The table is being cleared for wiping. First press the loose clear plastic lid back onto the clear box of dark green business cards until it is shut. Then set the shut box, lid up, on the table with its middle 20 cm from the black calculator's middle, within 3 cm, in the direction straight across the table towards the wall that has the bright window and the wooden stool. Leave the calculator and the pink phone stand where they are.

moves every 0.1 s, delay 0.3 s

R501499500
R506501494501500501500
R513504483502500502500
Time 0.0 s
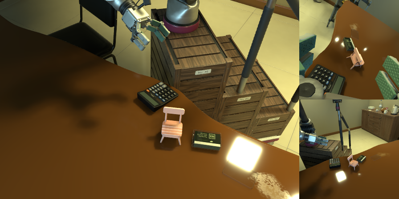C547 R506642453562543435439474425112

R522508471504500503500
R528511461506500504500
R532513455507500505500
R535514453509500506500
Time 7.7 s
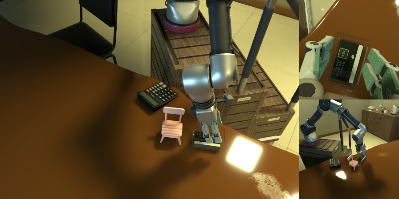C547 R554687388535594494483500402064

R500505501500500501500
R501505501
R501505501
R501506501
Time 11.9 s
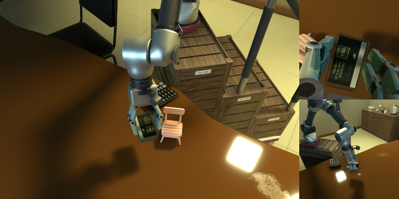C547 R493673386505595469402500481064

R482527525499508500500
R488525519
R494520512
R498515507
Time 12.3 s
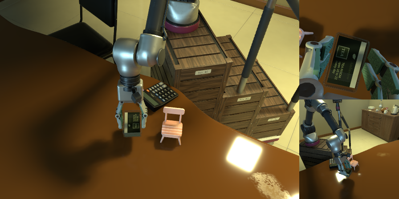C547 R482685398500594465400501501064

R500511503
R501508501
R501503501
hold
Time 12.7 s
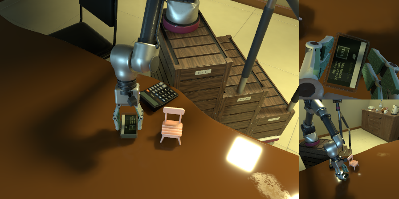C547 R480693401500594465400501501064

hold
R501498501
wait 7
R500498501500500500523
hold
hold
R501498501
hold
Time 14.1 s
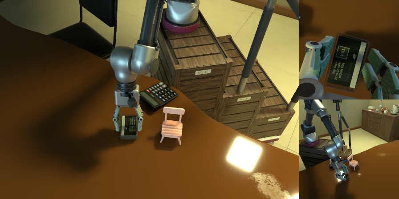C547 R480694401501594466400501500064

hold
R501496502
R501485504
R502471508500500500524
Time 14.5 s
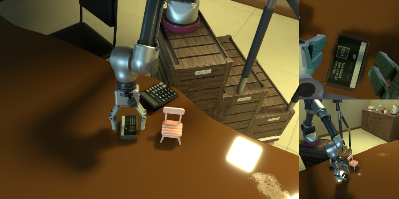C547 R480694401500594466400501501088

R503459514
R505454520
R506453523
R506456523
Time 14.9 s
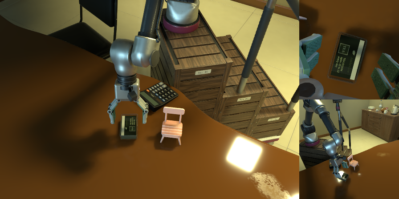C547 R481686403500594465400501501107

R506464520
R505473516
R503485509
hold
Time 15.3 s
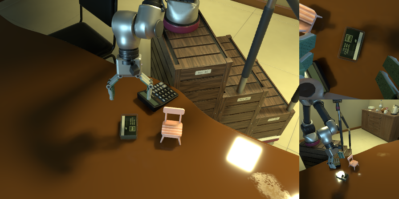C547 R484665413500594465400501501112

hold
hold
hold
hold
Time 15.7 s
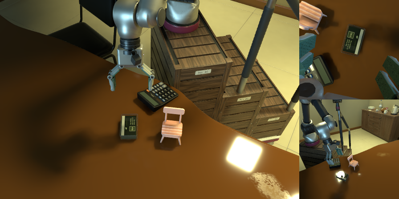C547 R484662415500594466400501501112

hold
hold
hold
hold
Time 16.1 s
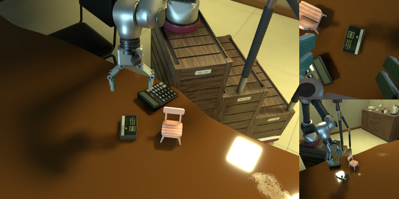C547 R484662415501594466400501501112

hold
hold
hold
hold
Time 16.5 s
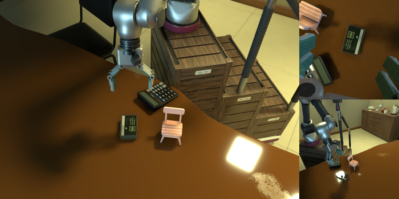C547 R484662415501594466400501501112

done
